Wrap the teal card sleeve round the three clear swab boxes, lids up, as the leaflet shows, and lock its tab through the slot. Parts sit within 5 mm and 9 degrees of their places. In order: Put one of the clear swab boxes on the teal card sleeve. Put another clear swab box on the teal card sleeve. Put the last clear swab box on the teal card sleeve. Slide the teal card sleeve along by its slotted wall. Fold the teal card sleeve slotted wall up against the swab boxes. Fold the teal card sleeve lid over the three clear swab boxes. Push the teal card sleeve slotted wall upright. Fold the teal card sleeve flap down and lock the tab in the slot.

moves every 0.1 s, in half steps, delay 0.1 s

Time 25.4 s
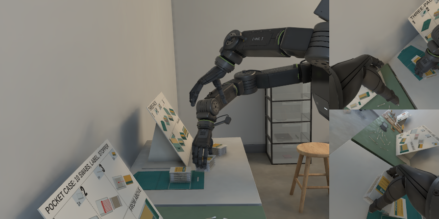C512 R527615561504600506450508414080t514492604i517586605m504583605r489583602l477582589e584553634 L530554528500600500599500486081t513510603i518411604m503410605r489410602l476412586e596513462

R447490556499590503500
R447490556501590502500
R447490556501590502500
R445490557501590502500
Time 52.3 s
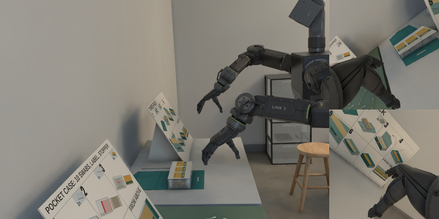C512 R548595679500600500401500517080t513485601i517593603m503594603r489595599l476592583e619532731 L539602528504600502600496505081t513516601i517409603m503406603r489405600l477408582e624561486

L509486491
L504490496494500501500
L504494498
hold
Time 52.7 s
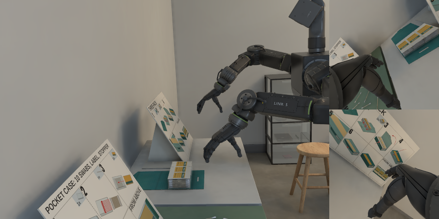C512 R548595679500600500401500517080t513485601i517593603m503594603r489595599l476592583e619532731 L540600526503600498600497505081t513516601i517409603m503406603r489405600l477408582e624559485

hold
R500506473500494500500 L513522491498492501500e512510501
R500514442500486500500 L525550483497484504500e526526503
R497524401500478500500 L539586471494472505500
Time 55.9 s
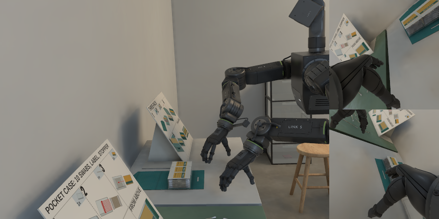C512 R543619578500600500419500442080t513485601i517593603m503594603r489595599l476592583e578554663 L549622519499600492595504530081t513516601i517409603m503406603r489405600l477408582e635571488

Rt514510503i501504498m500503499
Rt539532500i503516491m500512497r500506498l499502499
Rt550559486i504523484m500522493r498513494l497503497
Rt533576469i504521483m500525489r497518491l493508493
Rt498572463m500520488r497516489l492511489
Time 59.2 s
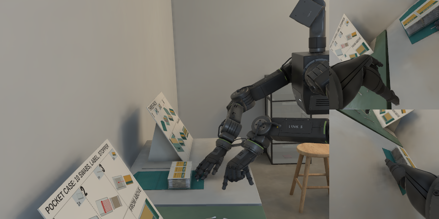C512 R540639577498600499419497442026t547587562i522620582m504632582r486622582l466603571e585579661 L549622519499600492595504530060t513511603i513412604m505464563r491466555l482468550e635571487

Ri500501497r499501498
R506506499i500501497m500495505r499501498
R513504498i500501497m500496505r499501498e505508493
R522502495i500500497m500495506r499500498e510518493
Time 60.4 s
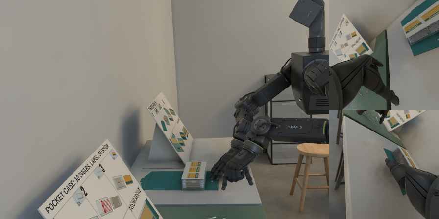C512 R558639572499600499418498442027t547587562i523622580m502632582r485623580l466603571e591590660 L549622519499600492595504530060t513511603i513412604m505464563r491466555l482468550e635571487

R592504474m504492509e531538478
R579504478m504491510r500499501e533538477
R563504484503498496500m504492509r500499502
R543498487i500499501m504491510
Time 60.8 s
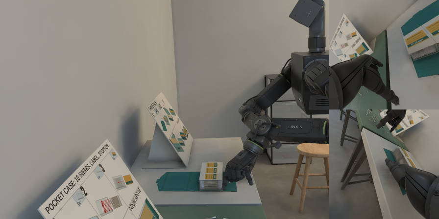C512 R572639568498600499418498443026t547587562i523621580m503631583r485623581l466603571e596596658 L549622519499600492595504530060t513511603i513412604m505464563r491466555l482468550e635571488

R522484491m504490510
R508464494
R504444498m504491509r500501498e476470492
R495426503500494500500m502494506e465456502
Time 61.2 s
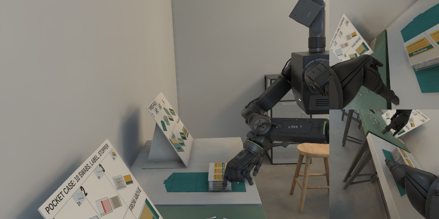C512 R576636566499600500418499442022t547587562i523620581m506623591r485622582l466603571e596595656 L549622519499600492595504530060t513511603i513412604m505464563r491466555l482468550e635571487

R478414509498486501500m498504497e450434516
R454420514496474504500m497507494r500501499e446424531
R432440516494464505500r500502498e454430541
R417458517492458506500m499503497r500501498
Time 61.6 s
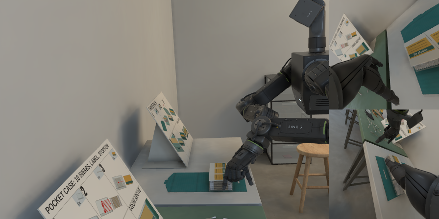C512 R571623567498600498424497435023t547587562i523620581m505627589r485621583l466603571e588584660 L549622519499600492595504530060t513511603i513412604m505464563r491466555l482468550e635571487

R410468516492456506500m499503497r500502498
R416474515492460506500r500500499
R430478513492468506500m500502497
R451484509494478505500r500499501
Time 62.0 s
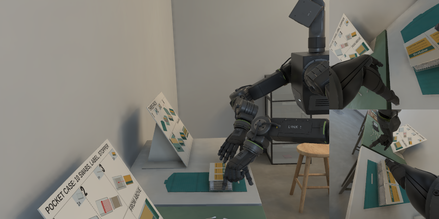C512 R557618569496600494442492419024t547587562i523620581m504629587r485622581l466603571e584577666 L549622519499600492595504530060t513511603i513412604m505464563r491466555l482468550e635571487

R474490506
Rm500501498
hold
hold
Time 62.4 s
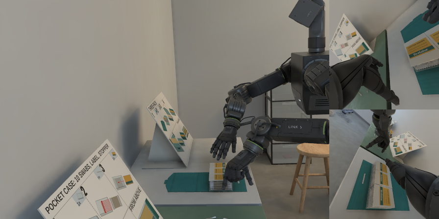C512 R552617570494599491448490415024t547587562i523620581m504627588r485622582l466603571e583575667 L549622519499600492595504530060t513511603i513412604m505464563r491466555l482468550e635571487

hold
R501524488500502500500 L510506515t500495501i500506501
R502548477500504500500 L521516532t500491500i500511495
R502564472 L533528553500502500500t500489495i500512491
R503562479498504501500 L539534565t500487489i500509488
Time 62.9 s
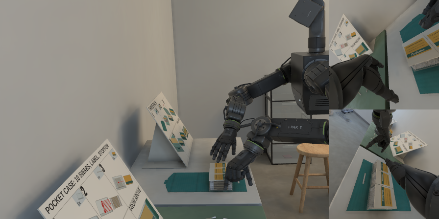C512 R552621567495599491447490416024t547587562i523620581m504627589r485622582l466603571e585579663 L550624522499600492595504530048t513504604i513423605m505464563r491466555l482468550e635572488

R504552489 L539536565t500488488i500507490
R504540498 L532536555502502499500t500494493i500503495
R504530503e504510496 L522534536t500496496i500503497e498522510
R504526504m500502498 L512528519t500499500i500501500m500500499
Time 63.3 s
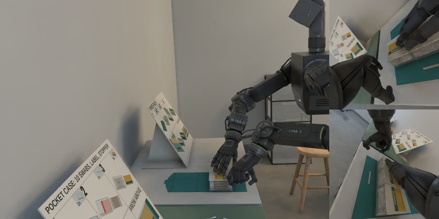C512 R552630565494599491446489416024t547587562i523620581m504628587r485622582l466603571e587583661 L556630531499600492596504529031t513491592i513431592m505464563r491466555l482468550e634577490

Rm500501499 L505518506t500500499i500501500
Rm500499500 Lt499499500i500502499
Rm500499501 Lt500495499i501506498m500500498r500500498l500499499
Lt500501500i500501500m500500501r501500500l500499500
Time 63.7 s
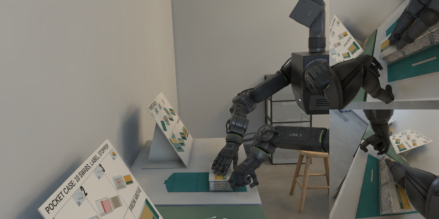C512 R552632565493599489446487417027t547587562i523622580m503632582r485623580l466603571e587583662 L557633533499600492596503528028t513489591i513433591m505464562r491466555l482468550e634578490

Ri500498502m500498502r500498502 Lt500500499i500498501m500500501r500500501
Rm500497503
Rm500497503r500498503
Ri500498503m500496503r500498503
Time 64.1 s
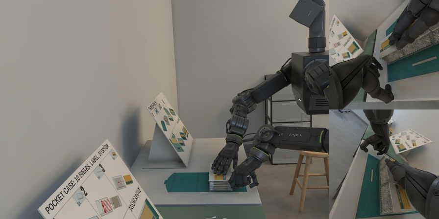C512 R552632565493599489446486417026t547587562i523621580m503631583r485623580l466603571e587583662 L557633533499600493596503528028t513489591i513433592m505464562r491466555l482467550e634578490

Rm500496504
Rm501496503r500499501
R502510504i500499501m501497502 L500506500
R502512504m501498501r500499501 L497516499
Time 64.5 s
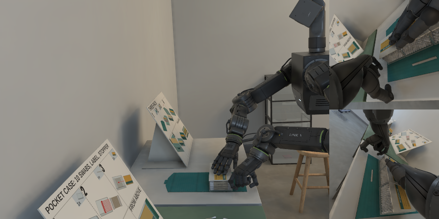C512 R552632565492599488446486417026t547587562i523621581m504631583r485623581l466603571e587584662 L557633533499600493596503528028t513489590i513433592m505464562r491466556l482467550e634578490

Rm500498501r500498502 L496520500
R502512504i499498502m500498500 L494514501
Ri499497503r500497503 L492508502
Ri499496504m501499500r500496504 L490502503
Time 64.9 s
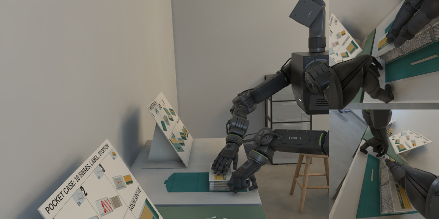C512 R552632565492599488446486417027t547587562i522622579m504632580r485624579l466603571e587584662 L556636533499600492596503528028t512489590i513433592m505464562r491466556l482467550e634580491

R504508503m501496503 L487502502
R505508502m501496505 L484502504t501501500
Ri500496505m500495505 L486502503
Rm501495506
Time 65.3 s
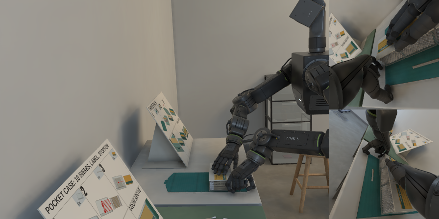C512 R552632565492599489446486417027t547587562i522622579m503632580r484623579l466603571e588584662 L554636533499600493596503528029t511490591i513433592m505464562r491466556l482467550e632581492

Rm501495507r501496505 L494502501t503499500
Ri501495506r502495506
Ri501494506m501494508 Lt504498500
Ri501494507m502494508r502495507
Ri502494507m502493508r502494507 Lt505497500
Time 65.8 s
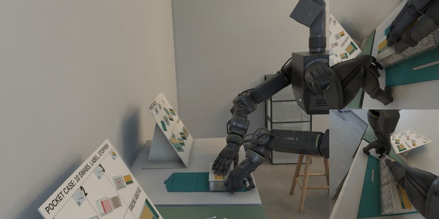C512 R552632565492599488446486417027t547587562i521622580m503632581r484623580l466603571e588584662 L554636533499600493596503528030t511491591i513433592m505464562r491466556l482467550e632582492

Rm502492509 L498500501t504497499
Ri502494507r503495505 L500498500t504496499
Rm502492509r503495506 L500496500
Ri502495505m502491510r503494506 L498492501t505496499
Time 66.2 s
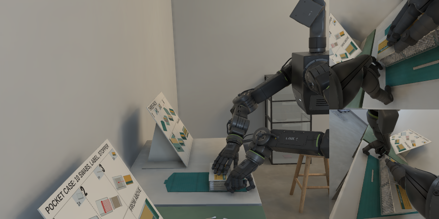C512 R552632565492599488446486417026t547587562i522621581m504631582r485622581l466603571e588584662 L554636533499600493596503528029t512490591i513433592m505464562r491466556l482467550e632581492

L496490502
Rr502494506 L496488502t504496498
Ri501494506m502493508 L495488503
L495486503
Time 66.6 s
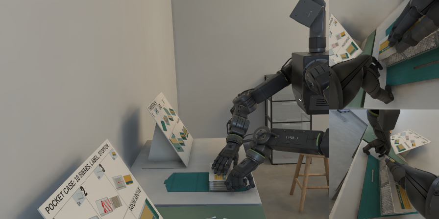C512 R552632565492599488446485417026t547587562i522621581m504631583r485622582l466603571e588584662 L554634533499600492596503528028t513489591i513433592m505464562r491466556l482467550e632580492

R502512504 L493484504t504497498
Ri502494506m502492509 L490482503
R502512504m502491510 L487478502t504497498
R502512504 L484476504
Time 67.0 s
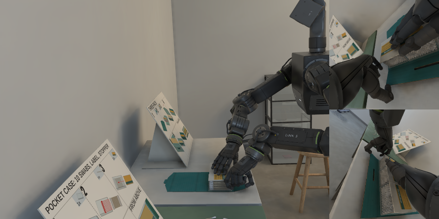C512 R552632565492599488446485417025t547587562i522620582m504631583r485621582l466603571e588584662 L553632533499600493596503528028t513488591i513433592m505464562r491466556l482467550e631580491

Ri502495505m502490510 L479474504t504498498
Rm502490511 L473476505e476496501
L470480506t504499498e471494501
Rm502490511 L467486505e468494503
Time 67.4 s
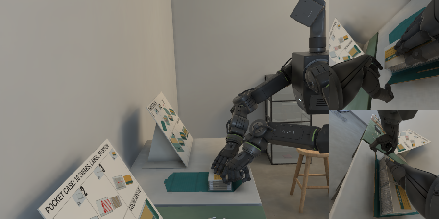C512 R552632565492599488446485417025t547587562i523620582m504630584r486621582l466603571e588584662 L550627533499600493596503528026t514487590i513433592m505464562r491466556l482467550e628578491

Rm502489511 L465492506t504501499e469500505
L467498505e471502505
Ri501496504 L475502504t502503500
Ri500496504r501496505 Lt502504500
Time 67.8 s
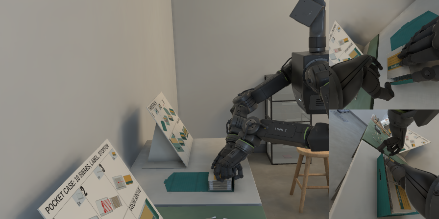C512 R552632565492599487446485417025t547587562i523620582m504630584r486621583l466603571e588584662 L544626534499600493596503528024t515485589i513433592m505464562r491466556l482467550e623578492

Rm501490510 L496504502t501505500
Lt501505500
Rr500497503 Lt500505500
Rm501489511 Lt500505500
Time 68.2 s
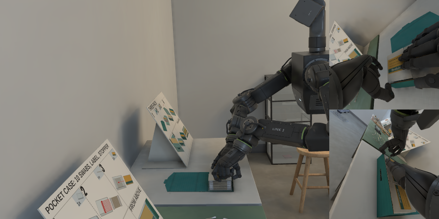C512 R552632565491599487446485417025t547587562i523620582m504630584r486621583l466603571e588584662 L544625534499600493596503528027t514488590i513433592m505464562r491466556l482467550e622578492

hold
Ri500497504 Lt501504500
Rm501488511
hold
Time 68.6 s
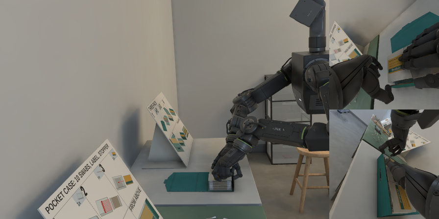C512 R552632565492599487446485417025t547587562i523620582m503630584r485621582l466603571e588584662 L544625534499600493596503528029t513490591i513433592m505464562r491466556l482467550e622578492

Rm501487512r501497503
Ri500496504
Rm502487512 Lt502501500i500501500
L503502501t501494500i500507500
Ri500497502m502487513 L503494501t502488500i501512500e496482491
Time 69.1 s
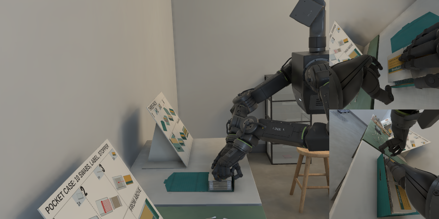C512 R552632565492599487446485417025t547587562i522620582m503630584r485621582l466603571e588584662 L544625534499600493596503528029t512490591i513433592m505464562r491466556l482467550e622578492

L504482500t502488500i502511500e490462485
Rr501497502 L504468500t501490500i501505500e483444479
Ri500496504m502486513 L486456498500504500500i500503500e475446486
Ri500497504 L456454497500508500500t500497500e468474498
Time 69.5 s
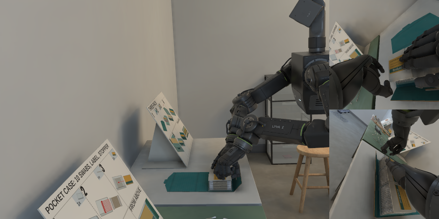C512 R552632565492599487446485417025t547587562i522620582m504630584r485621582l466603571e588584662 L544622534499600493596503528011t514478591i515445592m505464562r491466556l482467550e620571489

Rm502485514r500499502 L425466502501528497500t499505499i500504499
L404482515501554493500i500501500
Ri500498503 L395498526500576491500t500499500
Ri500498502r501498503 L389506533501586493500t501496499i501503498m500500499r500500499l500500499
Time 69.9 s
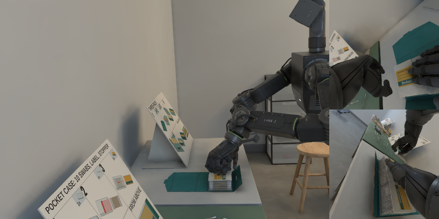C512 R552632565492599487446485417025t547587562i522620582m504630585r485621582l466603571e588584662 L532618535501600493599500510013t513480590i515447592m505464562r491466556l482467550e612573492

L381514544504584494500t501492498i501506497m500500498r500500497l500500498
Ri500498502m501484514 L371520556504578494500t501499500i500499500m500499500r501500500l500501500
Rr500496503 L364528573503558496500t500501501m500500501r500500501
Rr500496504 L363534584500538500500t500501501
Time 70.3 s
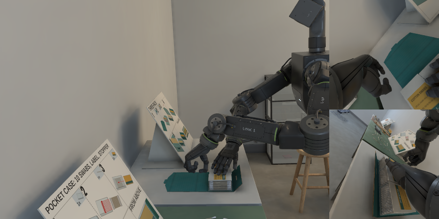C512 R552632565491599487446485417025t547587562i522620582m503630585r486622583l466603571e588584662 L513620541504600493593494465006t515475590i515448591m505463561r492466554l482467549e596581505

Rm502484514r500497502 L380532583m500500501
Rr500498501 L406528572499508503500
Rr500499501 L439518548
Ri500499501m501484515
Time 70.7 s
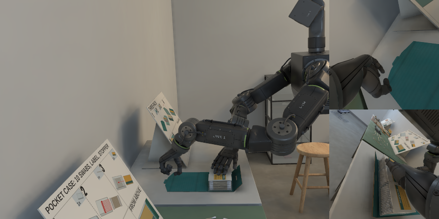C512 R552632565491599487447485417025t547587562i523620582m504629585r485621582l466603571e588584662 L493625553504600493589494454008t514475590i515446591m505464562r491466555l482468550e581584523

L490504512
hold
Rr500498503
hold
